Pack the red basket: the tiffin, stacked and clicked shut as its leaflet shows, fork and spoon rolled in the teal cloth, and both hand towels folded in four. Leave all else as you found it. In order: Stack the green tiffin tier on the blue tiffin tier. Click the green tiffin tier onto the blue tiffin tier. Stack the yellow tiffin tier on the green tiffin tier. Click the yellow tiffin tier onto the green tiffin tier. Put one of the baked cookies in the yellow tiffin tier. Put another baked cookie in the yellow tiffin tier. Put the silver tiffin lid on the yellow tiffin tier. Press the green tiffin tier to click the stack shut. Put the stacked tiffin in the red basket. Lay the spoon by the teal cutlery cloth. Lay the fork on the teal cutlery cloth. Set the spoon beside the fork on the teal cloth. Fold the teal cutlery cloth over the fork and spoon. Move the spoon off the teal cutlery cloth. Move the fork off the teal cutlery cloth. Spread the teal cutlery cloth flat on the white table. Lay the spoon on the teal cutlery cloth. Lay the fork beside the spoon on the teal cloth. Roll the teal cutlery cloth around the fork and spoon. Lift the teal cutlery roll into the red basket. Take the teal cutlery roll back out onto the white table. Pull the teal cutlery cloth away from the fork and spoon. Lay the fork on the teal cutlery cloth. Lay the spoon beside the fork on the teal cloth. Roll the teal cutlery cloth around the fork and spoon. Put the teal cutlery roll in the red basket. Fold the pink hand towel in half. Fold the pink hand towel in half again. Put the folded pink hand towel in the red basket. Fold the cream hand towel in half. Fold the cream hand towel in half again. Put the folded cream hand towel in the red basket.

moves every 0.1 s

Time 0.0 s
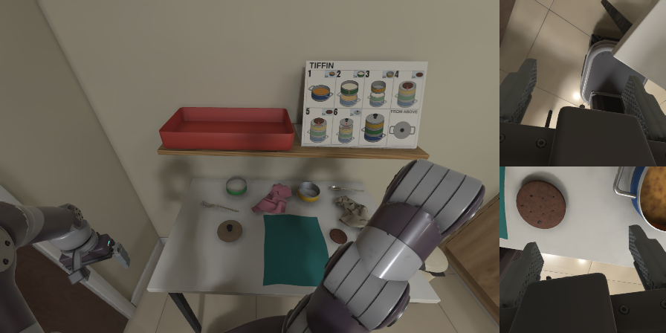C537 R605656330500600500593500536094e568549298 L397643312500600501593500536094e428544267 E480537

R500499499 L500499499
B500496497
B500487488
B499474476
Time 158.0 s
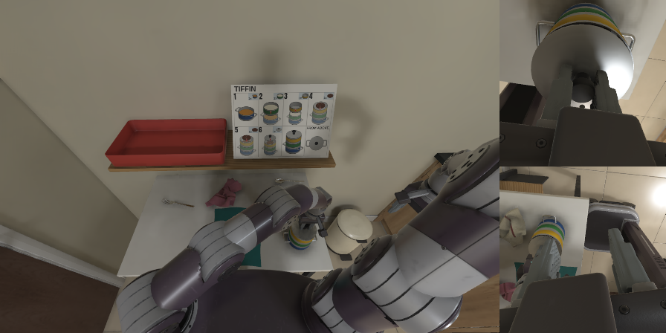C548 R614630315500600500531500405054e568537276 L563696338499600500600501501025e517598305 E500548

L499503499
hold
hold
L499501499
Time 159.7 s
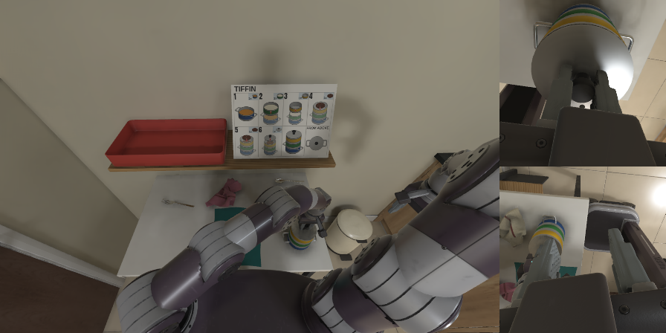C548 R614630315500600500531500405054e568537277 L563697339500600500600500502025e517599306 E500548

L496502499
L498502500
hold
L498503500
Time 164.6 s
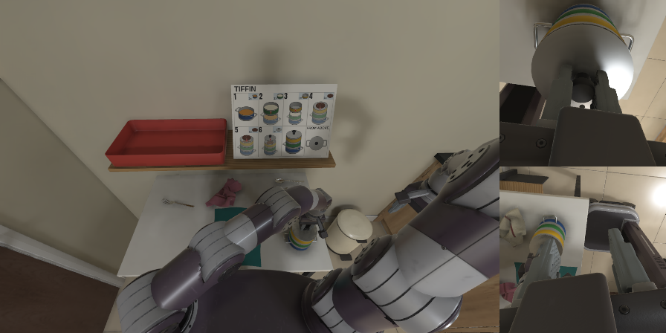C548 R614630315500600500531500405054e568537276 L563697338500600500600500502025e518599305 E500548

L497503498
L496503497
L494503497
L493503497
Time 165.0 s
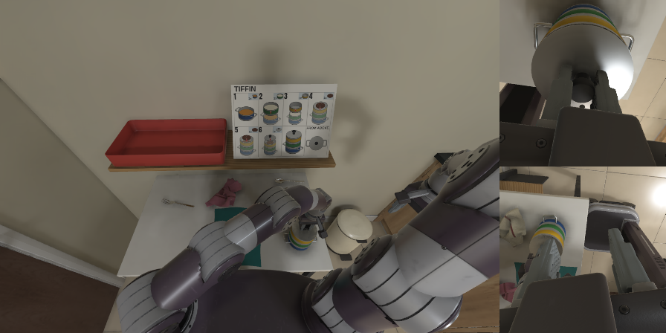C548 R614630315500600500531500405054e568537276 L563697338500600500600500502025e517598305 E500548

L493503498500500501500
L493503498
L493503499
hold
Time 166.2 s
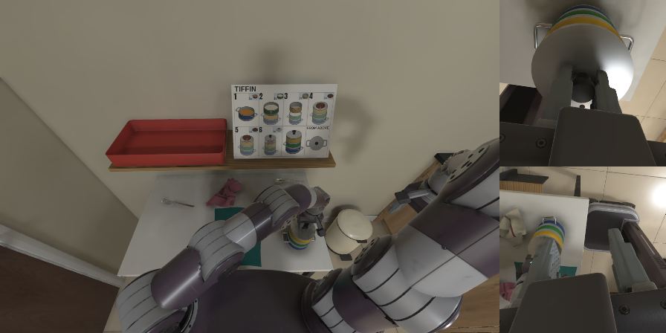C548 R614629315500600500531500405054e569537277 L562697339500600500600500501024e517599306 E500548

hold
L502502502
L503502502
L503502502
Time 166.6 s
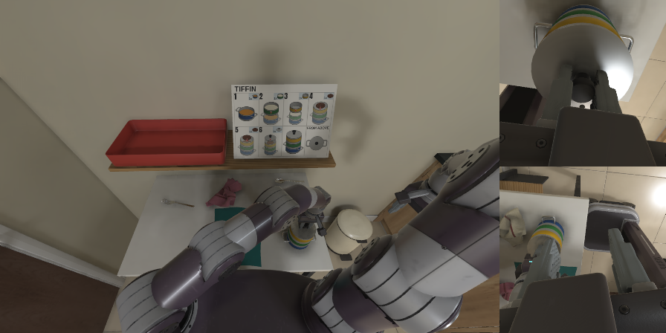C548 R614630315500600500531500405054e569537277 L563697340500600500600500502024e517600306 E500548

L501502500
L501502499
L502502499
hold
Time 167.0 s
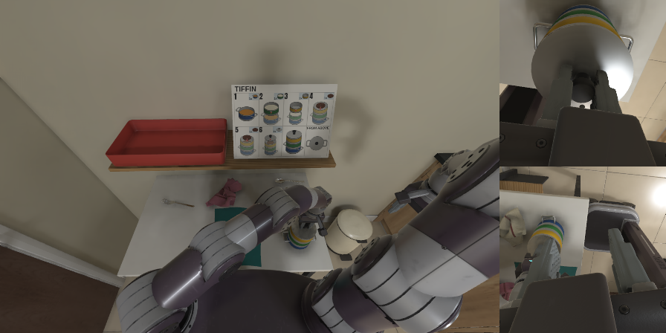C548 R614629315500600500531500405054e569537277 L563697340499600500600501502024e518601306 E500548

L503502499
L502502498
L502502498
hold
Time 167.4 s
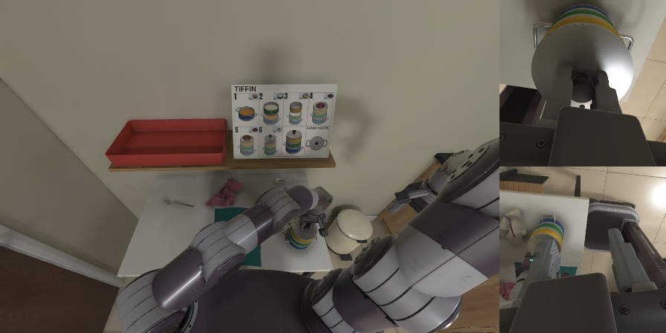C548 R614630315500600500531500405054e569537277 L564697340499600500600501502024e518601306 E500548

L500502497
L500502496
L500502496
L500502496
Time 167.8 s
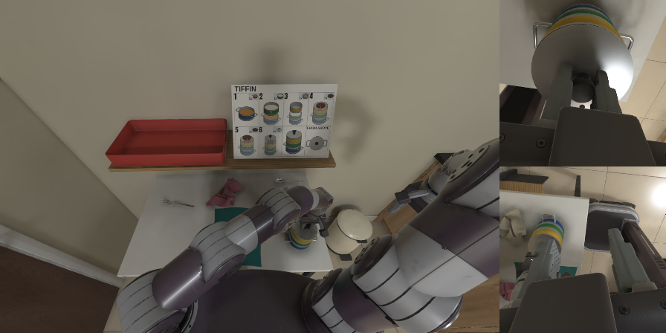C548 R614630315500600500531500405054e569537276 L564697339499600501600501502025e518600305 E500548

L500502495
L500502494
L498502495
L498502498
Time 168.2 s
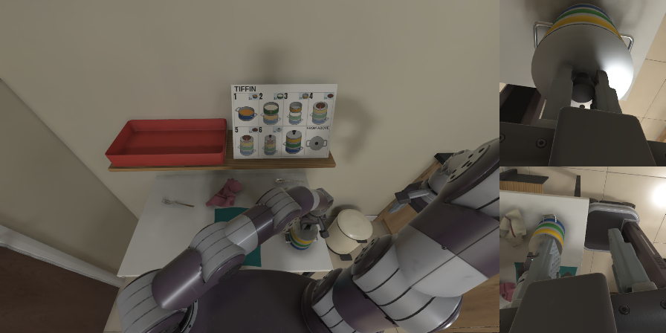C548 R614630315500600500531500405054e569537276 L564697338500600501600500502025e518600305 E500548

L499502499
L499502499
hold
hold
L498503497
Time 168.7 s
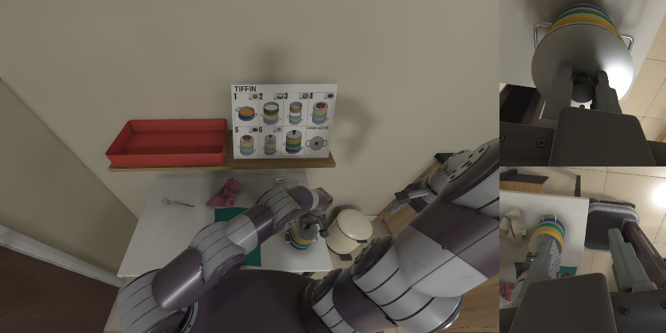C548 R614630315500600500531500405054e569537276 L564697339500600500600500501025e518600305 E500548

L498502496
L498502495
L497503494
L496503494
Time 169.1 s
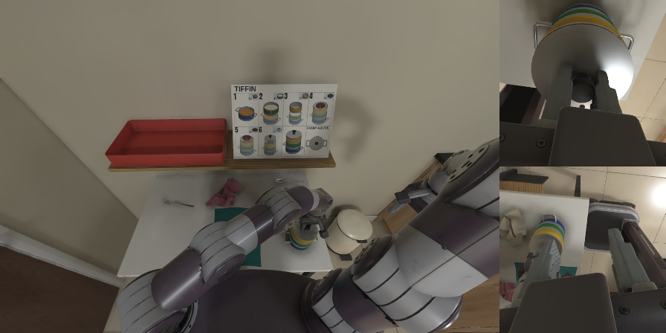C548 R614630315500600500531500405054e568537276 L564697338500600501600500502025e518599305 E500548

L495503494
L495502495
L495502496
L495503497
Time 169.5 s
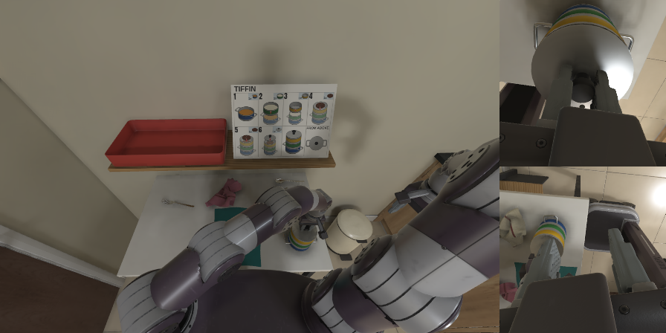C548 R614630315500600500531500405054e568537276 L563697337500600501600500502025e518598305 E500548

hold
L497503499
hold
L497503499500499501500
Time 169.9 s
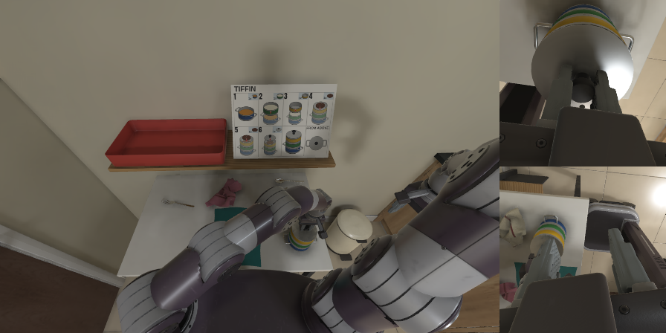C548 R614630315500600500531500405054e568537277 L563697337500600500600500502025e517598305 E500548

hold
hold
L496503499
L495503500
L494502500
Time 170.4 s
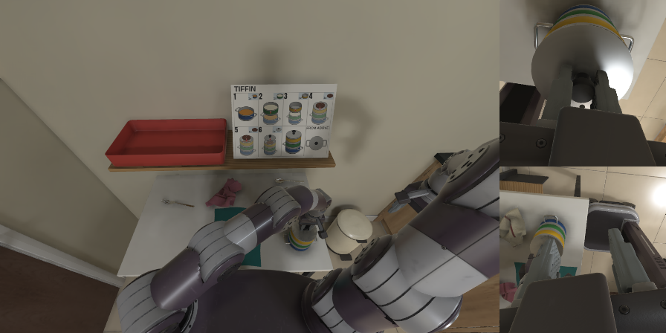C548 R614630315500600500531500405054e568537277 L563697338500600500600500502025e517598305 E500548

L493503500
L493503501
hold
L496502501
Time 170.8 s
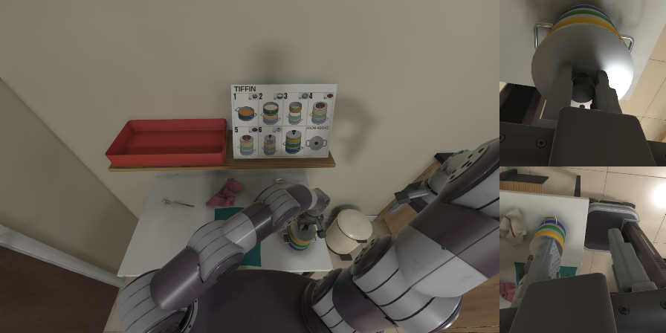C548 R614630315500600500531500405054e568537277 L562697338500600500600500502025e517598306 E500548

L496502501
L496503501
L497503502
hold
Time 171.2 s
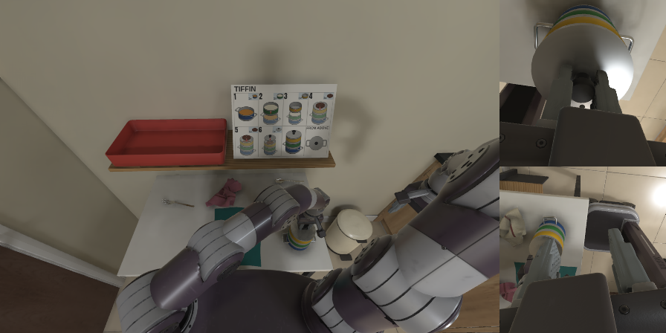C548 R614629315500600500531500405054e568537277 L562697339500600500600500502025e517598306 E500548

L498502503
L498502503
L498502504
L499503502
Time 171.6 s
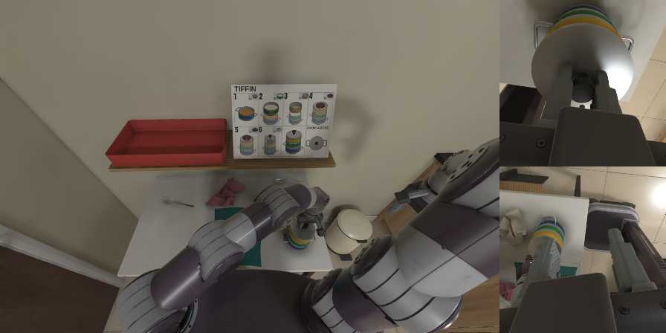C548 R614630315500600500531500405054e568537277 L562697339500600500600500502025e517599306 E500548

L500503501
L501502500
hold
L502502499
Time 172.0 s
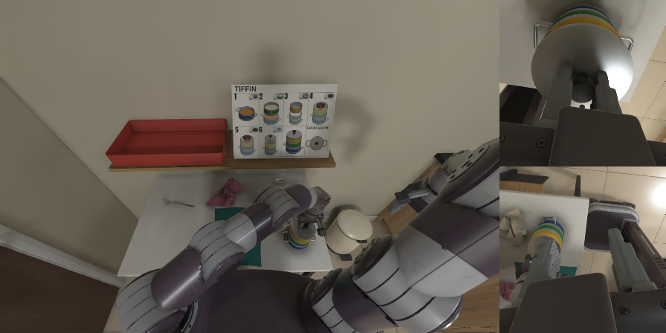C548 R614630315500600500531500405054e569537277 L562697340499600500600501502024e517599306 E500548

L502503500
L503502500
hold
hold
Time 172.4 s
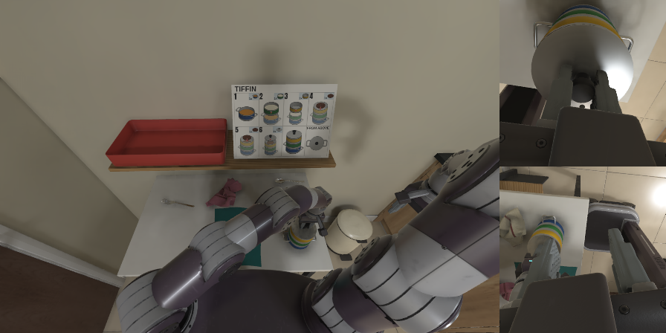C548 R614630315500600500531500405054e569537277 L563697340499600500600501502024e518600306 E500548

L502502500
L501502499
L501502498
hold
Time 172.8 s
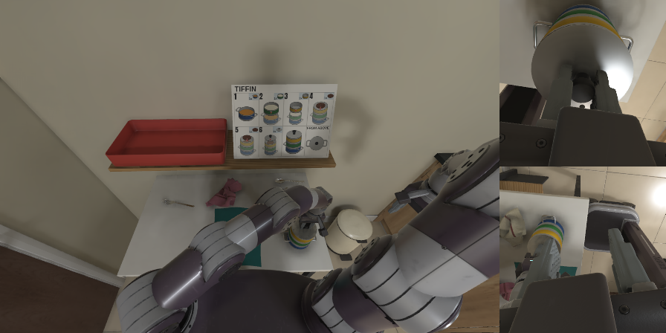C548 R614629315500600500531500405054e569537277 L563697340499600500600501502024e518601306 E500548

L502502499
L502502498
L502502496
hold
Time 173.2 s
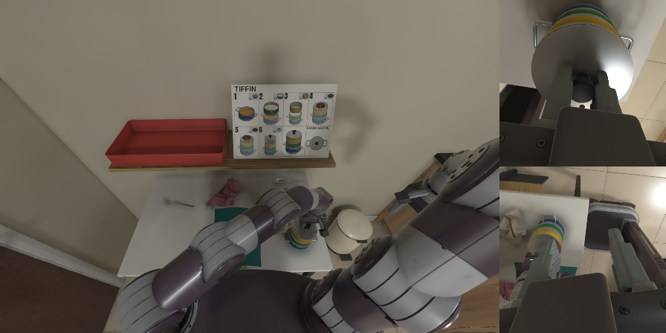C548 R614630315500600500531500405054e569537276 L564697339499600501600501502025e518601305 E500548

L499502496
L497501497
L497502496
L498502498
